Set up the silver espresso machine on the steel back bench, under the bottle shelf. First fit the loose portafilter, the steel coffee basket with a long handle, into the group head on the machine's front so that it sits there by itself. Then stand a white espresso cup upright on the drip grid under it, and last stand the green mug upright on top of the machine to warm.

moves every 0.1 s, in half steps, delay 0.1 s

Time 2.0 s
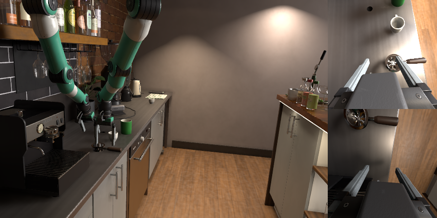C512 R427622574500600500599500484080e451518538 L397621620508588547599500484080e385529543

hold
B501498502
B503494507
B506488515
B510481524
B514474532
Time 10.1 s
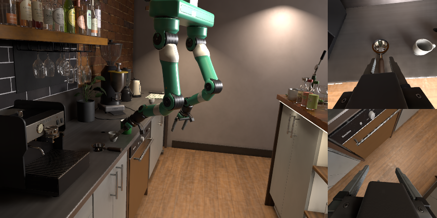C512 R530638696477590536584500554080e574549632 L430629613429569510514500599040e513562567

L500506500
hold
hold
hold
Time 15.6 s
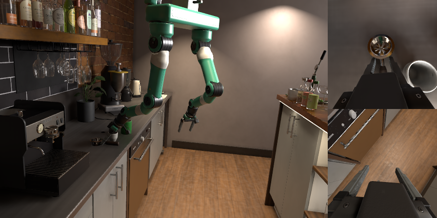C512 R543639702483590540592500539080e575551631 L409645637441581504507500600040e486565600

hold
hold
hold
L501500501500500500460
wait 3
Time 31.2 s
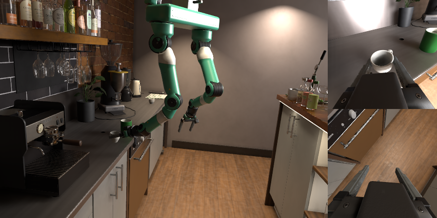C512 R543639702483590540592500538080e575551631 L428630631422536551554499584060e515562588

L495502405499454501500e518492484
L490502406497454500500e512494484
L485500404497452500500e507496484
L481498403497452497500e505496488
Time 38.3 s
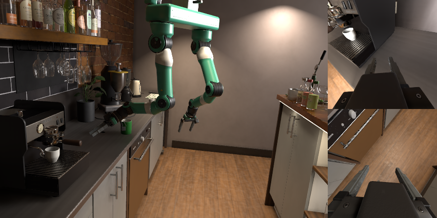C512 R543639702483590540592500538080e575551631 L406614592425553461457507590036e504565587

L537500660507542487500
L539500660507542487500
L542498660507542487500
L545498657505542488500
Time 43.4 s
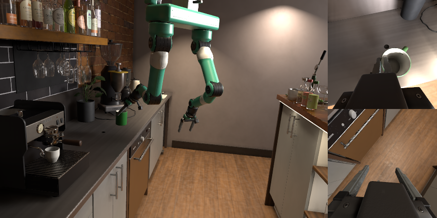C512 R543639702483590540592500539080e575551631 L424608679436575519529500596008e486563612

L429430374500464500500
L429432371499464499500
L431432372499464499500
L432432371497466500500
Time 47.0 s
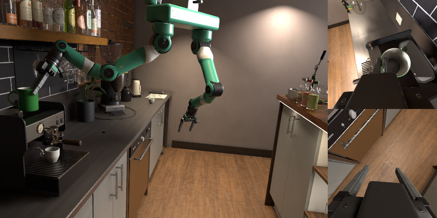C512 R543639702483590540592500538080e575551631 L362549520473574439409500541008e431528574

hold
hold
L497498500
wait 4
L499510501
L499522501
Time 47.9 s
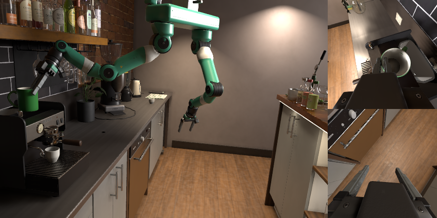C512 R543639702483590540592500538080e575551631 L362549520473574439409500541008e430528574

L499530501
L500528500
L500524500
L500520500
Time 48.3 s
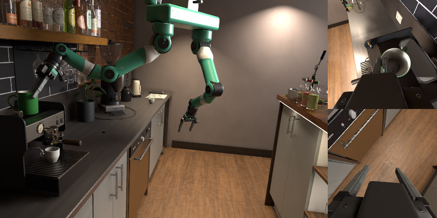C512 R543639702483590540592500538080e575551631 L362553520473574439409500541008e431529575

hold
L500506500
hold
hold
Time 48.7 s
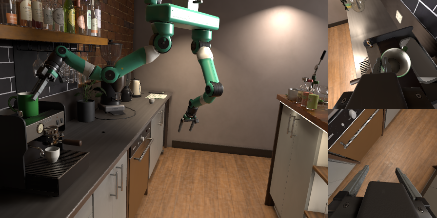C512 R543639702483590540592500538080e575550631 L362555520472575439409500541008e432530575

L500506500499498499520
hold
hold
hold
hold
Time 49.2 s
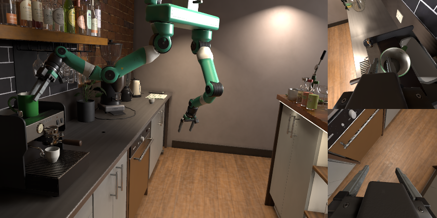C512 R543640702483590540592500538080e575551631 L362556520473575439409500540028e432530575

hold
L503490508
L509476519
L515456533
L521442542
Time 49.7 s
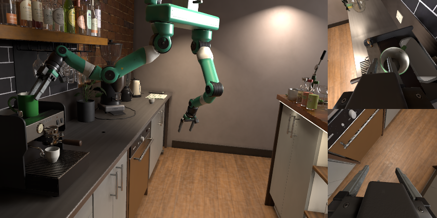C512 R543639702483590540592500538080e575551631 L363554521473574439409500540028e432530576

L526426546
L530410547500500500500
L533406544
L530412539
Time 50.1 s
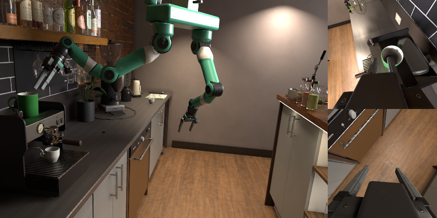C512 R543639702483590540592500538080e575551631 L367541529473574439409500541028e430530579

L522432529
hold
hold
hold
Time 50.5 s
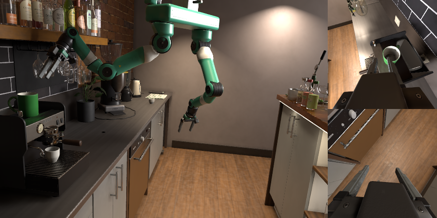C512 R543639702483590540592500538080e575551631 L370533532473574439409500541028e429527580

hold
L500498500
hold
hold
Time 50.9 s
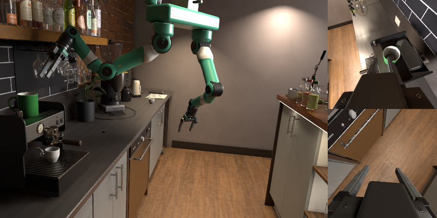C512 R543639702483590540592500538080e575551631 L370532533473574439409500540028e428527580

hold
hold
hold
hold
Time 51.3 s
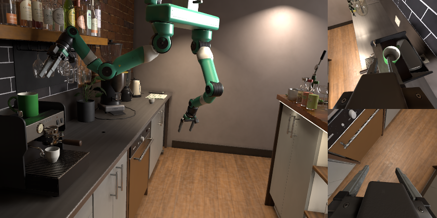C512 R543639702483590540592500538080e575551631 L370532533473574439409500540028e428527580

done
